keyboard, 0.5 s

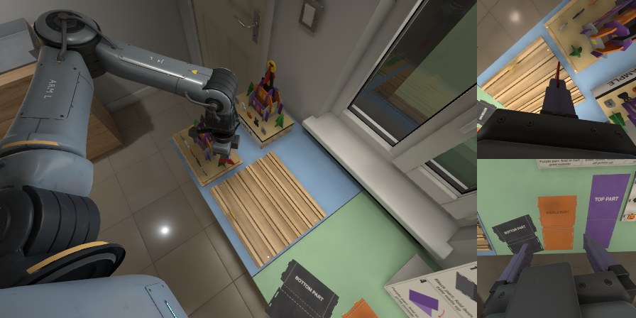R 415 589 -205, 0 100 0, 68 0 -74, 94. L -43 618 333, 0 100 0, 21 0 98, 3. Base. Head 47 63. Camera 843, 0 89 46, 100 0 0

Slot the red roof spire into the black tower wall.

L> a39 r52 w70 q19 x3
